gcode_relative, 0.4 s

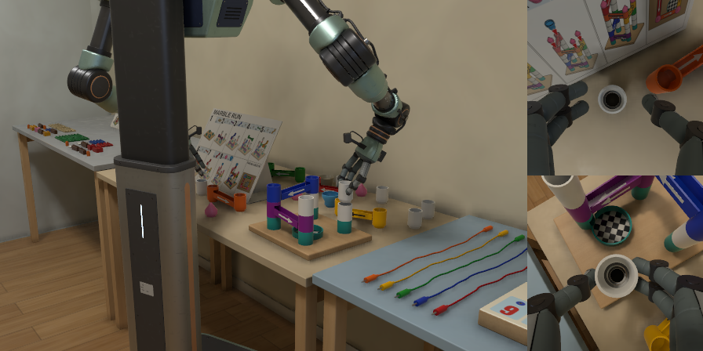R 206 -399 150, -31 38 -87, 77 64 0, 32, tips 0 -24 145, 12 24 147, -12 25 146. L 328 202 96, 32 -38 -87, -77 -64 0, 57, tips 0 38 145, 12 -37 147, -12 -36 146. Base. Camera -1114 -936 566, 82 50 -26, 52 -86 -1

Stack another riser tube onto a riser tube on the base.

T1 G91 G1 X-0.2 Y0.7 Z-14.2 A0.0 B0.0 C0.0 S17.0
T2 G91 G1 X0.0 Y0.0 Z0.0 A0.0 B0.0 C0.0 S57.8
